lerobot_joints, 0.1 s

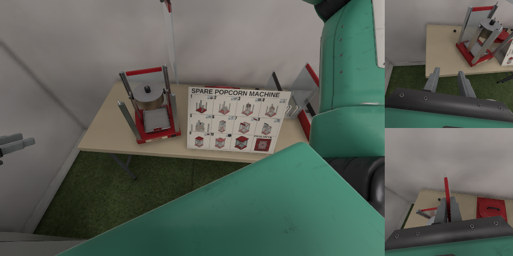R joints 116 40 -88 107 -117 89 75, 663 -183 549, 78 -14 -61, -17 -99 0, 8. L joints 104 88 -112 123 -83 29 -14, 545 338 289, 61 -55 -58, -67 -74 0, 40. Torso joints 637. Base. Head -24 54. Camera 122 -28 678, 54 -24 -81, -41 -91 0
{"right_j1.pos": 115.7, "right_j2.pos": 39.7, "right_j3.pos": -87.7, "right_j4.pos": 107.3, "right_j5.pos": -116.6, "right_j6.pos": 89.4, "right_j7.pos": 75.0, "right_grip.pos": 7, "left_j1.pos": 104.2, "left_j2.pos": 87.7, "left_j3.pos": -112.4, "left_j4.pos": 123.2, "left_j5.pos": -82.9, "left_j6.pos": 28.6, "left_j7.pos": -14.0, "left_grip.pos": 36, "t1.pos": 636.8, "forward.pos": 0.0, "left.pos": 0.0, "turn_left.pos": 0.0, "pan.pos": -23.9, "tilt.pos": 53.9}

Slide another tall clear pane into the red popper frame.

{"right_j1.pos": 114.9, "right_j2.pos": 37.4, "right_j3.pos": -88.1, "right_j4.pos": 106.6, "right_j5.pos": -117.3, "right_j6.pos": 89.2, "right_j7.pos": 76.5, "right_grip.pos": 0, "left_j1.pos": 104.3, "left_j2.pos": 87.7, "left_j3.pos": -112.3, "left_j4.pos": 123.3, "left_j5.pos": -83.0, "left_j6.pos": 28.6, "left_j7.pos": -13.9, "left_grip.pos": 36, "t1.pos": 637.0, "forward.pos": -0.1, "left.pos": 0.0, "turn_left.pos": 0.0, "pan.pos": -23.9, "tilt.pos": 53.9}
